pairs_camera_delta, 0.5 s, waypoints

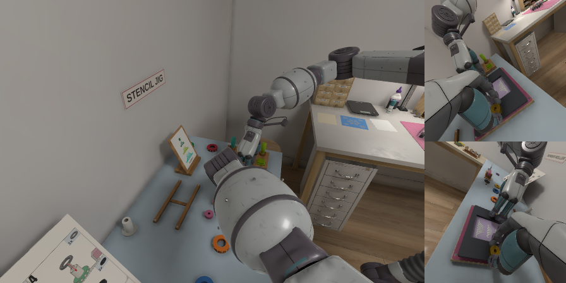R 141 109 856, 1 82 57, -59 47 -66, 18, tips 21 37 153, 34 77 155, 8 75 153. L 94 192 735, -1 82 57, -39 52 -76, 18, tips 21 -38 153, 34 -78 154, 8 -76 154. Base. Camera 625, 1 -82 -57

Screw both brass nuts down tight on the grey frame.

R: position x=+2 y=+1 z=-1 rotation rx=-0.2 ry=+30.2 rz=+21.3 grip=-15 thumb thumb_x=+5 thumb_y=+35 thumb_z=-13 index index_x=-4 index_y=-19 index_z=-7 middle middle_x=+0 middle_y=-13 middle_z=-6 | L: position x=+3 y=-1 z=+0 rotation rx=-0.5 ry=+30.5 rz=+20.9 grip=-15 thumb thumb_x=+4 thumb_y=-33 thumb_z=-13 index index_x=-3 index_y=+17 index_z=-7 middle middle_x=+0 middle_y=+17 middle_z=-8 | base forward=+0 left=+0 turn_left=+0.0
